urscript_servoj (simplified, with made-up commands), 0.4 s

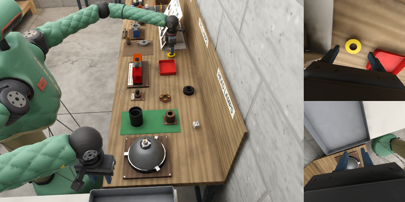R joints 34 116 -28 124 112 -85 122, 463 -604 1072, 0 0 -100, -98 21 0, 38. L joints 89 50 -92 81 -91 86 -153, 898 411 857, 0 0 -100, -7 -100 0, 87. Torso joints 562. Base. Camera 611 -968 1782, 6 70 -72, 99 -13 -4
right: servoj([0.5986, 2.0232, -0.4941, 2.1664, 1.9562, -1.4797, 2.1271])
right: rq_move(166)
left: servoj([1.5464, 0.8776, -1.6091, 1.4131, -1.5796, 1.5071, -2.6746])
left: rq_move(53)
set_torso([0.562])
set_base([0.000, 0.000, 0.0000])

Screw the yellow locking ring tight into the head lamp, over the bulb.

right: servoj([0.5991, 2.0238, -0.4938, 2.1673, 1.9565, -1.4797, 2.1277])
left: servoj([1.5364, 0.8829, -1.6097, 1.4182, -1.5873, 1.4919, -2.6743])
left: rq_move(81)
set_base([0.000, 0.000, 0.0004])
